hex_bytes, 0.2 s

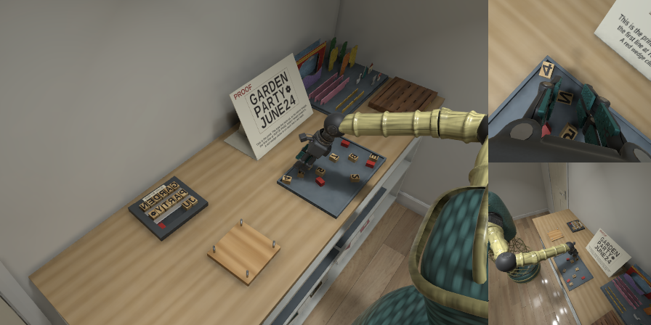R 230 1073 1076, -40 91 12, 29 0 96, 38. Base. Camera 1149, 0 71 71, 100 -1 0

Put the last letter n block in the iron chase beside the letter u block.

8027F4814800800800A8A800800800
